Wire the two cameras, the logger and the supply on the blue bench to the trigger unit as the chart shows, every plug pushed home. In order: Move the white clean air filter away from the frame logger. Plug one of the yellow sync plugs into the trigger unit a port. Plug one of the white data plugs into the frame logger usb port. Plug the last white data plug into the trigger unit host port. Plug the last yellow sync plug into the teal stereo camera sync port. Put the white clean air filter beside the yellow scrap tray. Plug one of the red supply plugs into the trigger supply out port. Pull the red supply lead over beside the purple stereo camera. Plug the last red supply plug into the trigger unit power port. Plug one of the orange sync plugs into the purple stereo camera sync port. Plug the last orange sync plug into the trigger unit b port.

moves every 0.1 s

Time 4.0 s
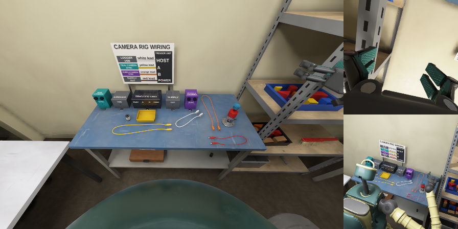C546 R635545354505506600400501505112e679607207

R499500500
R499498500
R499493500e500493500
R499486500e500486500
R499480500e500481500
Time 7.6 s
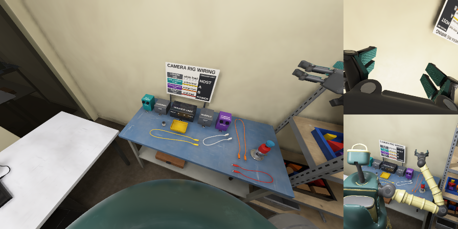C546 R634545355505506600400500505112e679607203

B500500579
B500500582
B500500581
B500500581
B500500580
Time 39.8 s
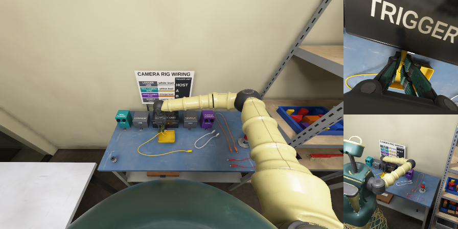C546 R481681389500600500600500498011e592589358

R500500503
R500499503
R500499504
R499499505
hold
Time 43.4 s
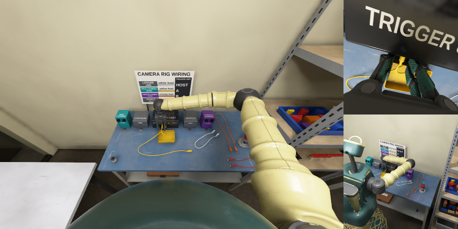C546 R481681391500600499600500498036e591588359

R502496496
R509486488499500500500
R521479483503501501500e529486492
R539480484512504505500e555486481
R553485487520507509500e574492469
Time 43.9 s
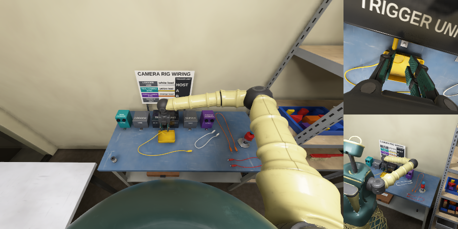C546 R491674385497600507600503496036e605582354

R559489491525511511500e580498460
R559493492524514511500e572506456
R559494493519516508500e564509455
R560496493512517505500e553508457
R562498493505518503500e549504457
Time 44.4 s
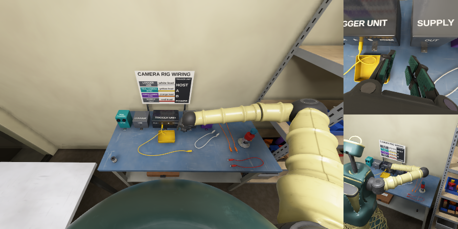C546 R523669381490589545594524475036e642584331

R562499492500517503500e544501456
R563500492499517502500e541499455
R563502492499517502500e538498454
R562504492498517503500e537498451
R561505493497516507500e534493448
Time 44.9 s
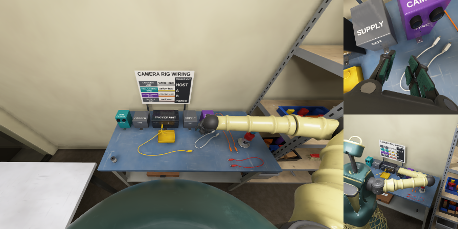C546 R557670376499589546580529447036e664584305

R560506492496514515500e536480439
R557508492495511521500e535483431
R556514494496507525500
R549521496498504524500
R531526501500502515500
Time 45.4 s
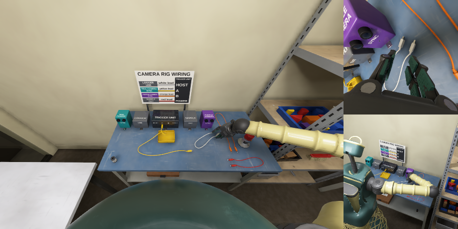C546 R587677373473587542554549432036e680580270

R513524503501500507500
R501514503500500502500
hold
R498499499
hold
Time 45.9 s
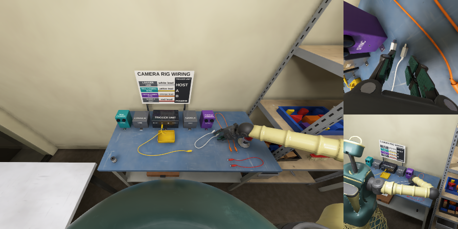C546 R591683374468585542550553432036e681581269

R501501500500500500483
R501503501
R500504501
R500505501500499499500
R501505501
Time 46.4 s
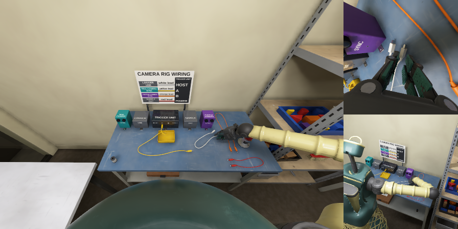C546 R591685374469585542551553432019e681581270

R501505501
R501505501
R500504500
R499503500
R499503500
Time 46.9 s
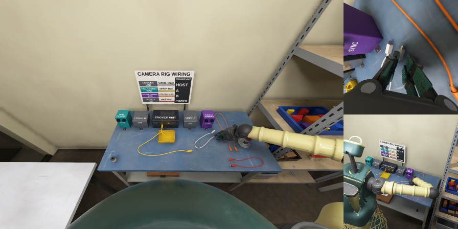C546 R592687374469585542551552432019e680582271

R500503500
R500500500
hold
hold
hold
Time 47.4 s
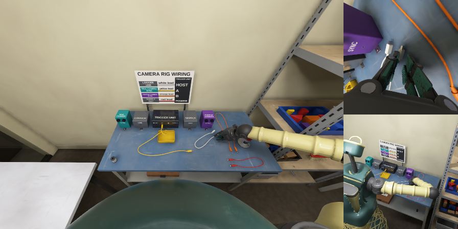C546 R592688375469585542551553432019e680582271

hold
hold
R498500501
R497500503
R496501504
R496502504
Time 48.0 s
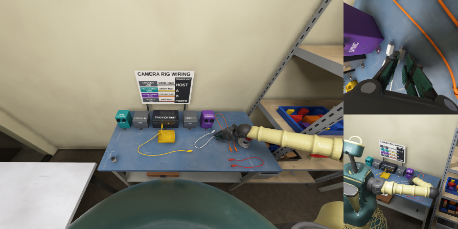C546 R591688376469585542551553432019e680582272

R497502504498500499500
R497502503496500498500
R497502504494500496500
R497503503491500493500
R497503503489500491500
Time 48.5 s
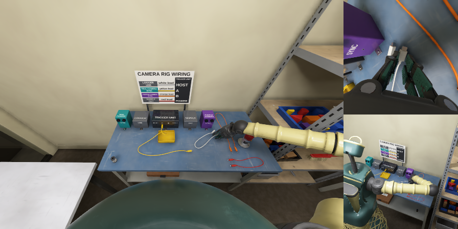C546 R589688378474590535554544428019e678581279

R497502504487500490500
R497501504487500490500
R496500503488500491500
R497500502492500494500
hold
